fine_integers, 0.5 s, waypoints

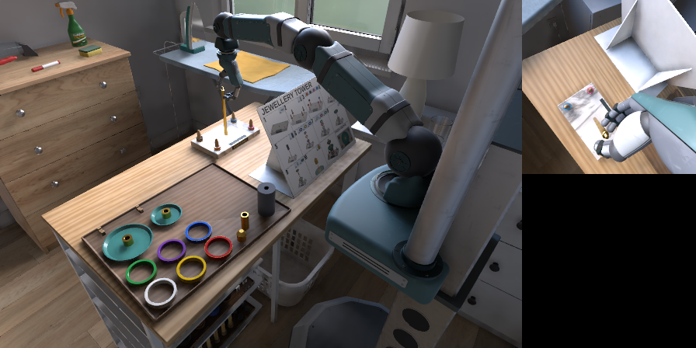R 768 -47 1027, 61 16 -77, -74 -21 -63, 25, tips 16 26 124, 24 67 125, 7 67 125. Base. Camera -140 668 1534, 56 -56 -61, -71 -71 0
76787,-4717,102654,-20278,15388,-5668,2543,1557,2642,12420,2397,6688,12549,652,6683,12524,0,0,0

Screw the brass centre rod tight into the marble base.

76699,-4845,102662,-24262,4400,-3898,2529,1561,2639,12413,2399,6712,12546,644,6727,12553,-4,0,5
